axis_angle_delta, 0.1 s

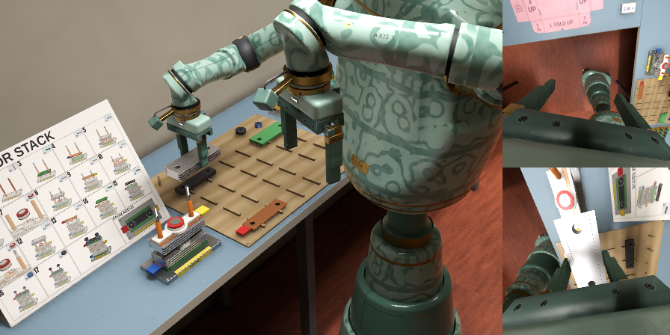R 408 -322 223, -1 0 -100, 35 -94 0, 56. L 427 254 527, 0 0 -100, 0 -100 0, 110. Base. Camera 880 987 1068, -36 -76 -54, -88 47 -8

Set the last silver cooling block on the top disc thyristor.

right position: 5.3 3.8 -0.4; rotation: 0.03 -1.00 0.01 0.6; gripper: 4.5
left position: 0.0 0.0 0.0; rotation: -0.95 0.31 -0.02 0.1
base: 0.0 0.0 0.0
